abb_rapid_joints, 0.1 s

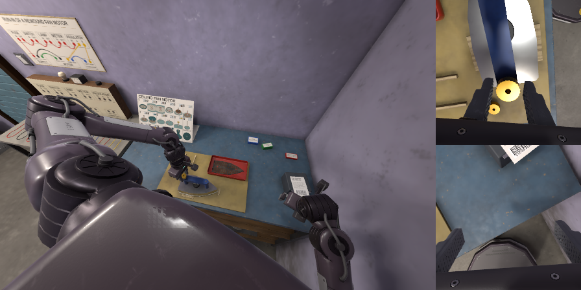R joints -5 12 -24 119 -15 -91 41, 433 -101 237, 34 0 -94, 0 -100 0, 110. L joints 48 85 -90 110 -50 -17 -152, 296 400 141, 0 0 -100, -99 -16 0, 36. Torso joints 934. Head 36 51. Camera 115 47 839, 51 37 -78, 59 -81 0
T_ROB_R: MoveAbsJ [-5.4,11.6,-23.6,119.0,-14.5,-91.0,40.7], vmax, fine, tool0;
T_ROB_R: g_MoveTo 110.0;
T_ROB_L: MoveAbsJ [47.8,85.0,-90.5,110.3,-49.9,-17.0,-151.7], vmax, fine, tool0;
T_ROB_L: g_MoveTo 36.1;
Set_torso [933.6];
Set_head [36.0,51.0];

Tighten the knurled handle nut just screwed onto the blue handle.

T_ROB_L: MoveAbsJ [46.2,84.8,-88.6,110.2,-50.3,-17.1,-122.9], vmax, fine, tool0;
Set_head [35.9,51.1];
